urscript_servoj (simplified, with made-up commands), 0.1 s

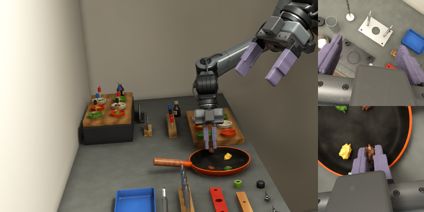R joints 13 17 -19 69 -62 -40 -5, 443 -136 48, 8 43 -90, 98 -19 0, 15. L joints -2 1 17 137 4 -90 -2, 462 383 420, 67 22 -71, 31 -95 0, 94. Torso joints 630. Base. Camera 792 1320 673, -12 -95 -30, -99 15 -7
right: servoj([0.2228, 0.2938, -0.3283, 1.2032, -1.0790, -0.7057, -0.0911])
right: rq_move(215)
left: servoj([-0.0384, 0.0132, 0.2887, 2.3937, 0.0741, -1.5745, -0.0416])
left: rq_move(0)
set_torso([0.630])
set_base([0.000, 0.000, 0.0000])

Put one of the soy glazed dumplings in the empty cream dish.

right: servoj([0.0448, 0.3299, -0.2110, 1.4648, -1.0226, -0.7753, 0.1456])
right: rq_move(216)
left: servoj([-0.0388, 0.0148, 0.2878, 2.3941, 0.0740, -1.5745, -0.0396])
